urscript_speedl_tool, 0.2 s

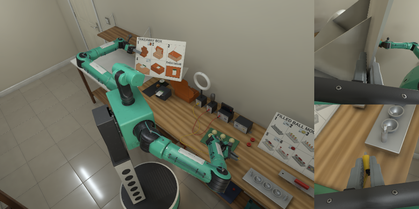R 371 1305 768, 74 63 -23, -29 0 -96, 12. L -252 899 1559, 82 24 -52, -35 -50 -79, 3. Base. Camera 2247, -9 69 72, 99 12 0

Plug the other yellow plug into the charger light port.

speedl(in_tool([0.116, -0.188, -0.068, 0.59, 0.01, -0.48]), a=5) # right
rq_move(254) # right
speedl(in_tool([0.001, -0.001, 0.002, 0.00, 0.00, 0.00]), a=5) # left
rq_move(255) # left
set_base([0.000, 0.000, 0.00])
